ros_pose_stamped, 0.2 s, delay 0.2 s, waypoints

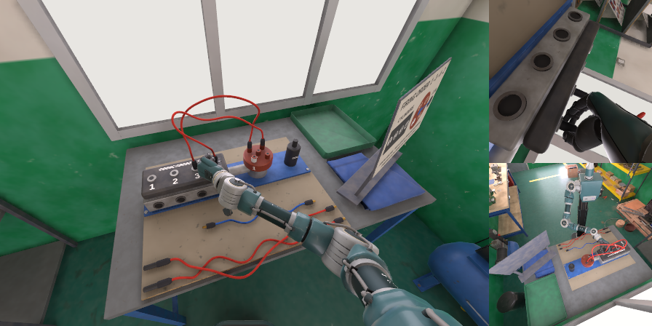R 629 110 147, 94 -12 -30, 13 99 2, 12, tips 11 31 124, 24 57 125, 7 58 125, -11 43 56, -22 41 51. Base. Camera 128 -3 681, 68 0 -74, -1 -100 0
pose: {position: {x: 0.6288, y: 0.1097, z: 0.1472}, orientation: {x: 0.059, y: 0.805, z: -0.033, w: 0.589}}
gripper: {position: 0.0121}
thumb: {thumb_x: 0.0111, thumb_y: 0.0307, thumb_z: 0.1244}
index: {index_x: 0.0239, index_y: 0.0575, index_z: 0.1252}
middle: {middle_x: 0.0071, middle_y: 0.0582, middle_z: 0.1245}
ring: {ring_x: -0.0106, ring_y: 0.0430, ring_z: 0.0565}
little: {little_x: -0.0220, little_y: 0.0414, little_z: 0.0515}
base: {forward: 0.0000, left: 0.0000, turn_left: 0.000}

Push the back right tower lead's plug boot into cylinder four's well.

pose: {position: {x: 0.6308, y: 0.1077, z: 0.1512}, orientation: {x: 0.053, y: 0.807, z: -0.043, w: 0.587}}
gripper: {position: 0.0000}
thumb: {thumb_x: 0.0183, thumb_y: 0.0633, thumb_z: 0.1112}
index: {index_x: 0.0211, index_y: 0.0426, index_z: 0.1194}
middle: {middle_x: 0.0056, middle_y: 0.0448, middle_z: 0.1178}
ring: {ring_x: -0.0098, ring_y: 0.0424, ring_z: 0.0569}
little: {little_x: -0.0216, little_y: 0.0414, little_z: 0.0514}
base: {forward: -0.0002, left: -0.0001, turn_left: 0.000}
